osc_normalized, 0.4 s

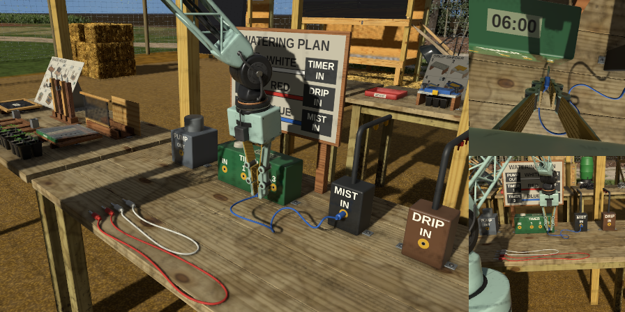R 320 -921 69, 9 -11 -99, -79 -61 0, 13. Base. Camera -683 -699 538, 93 -14 -34, -14 -99 1

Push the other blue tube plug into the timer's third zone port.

[0.014, -0.010, 0.001, 0.000, 0.000, 0.000, 1.00, 0.000, 0.000, 0.000]
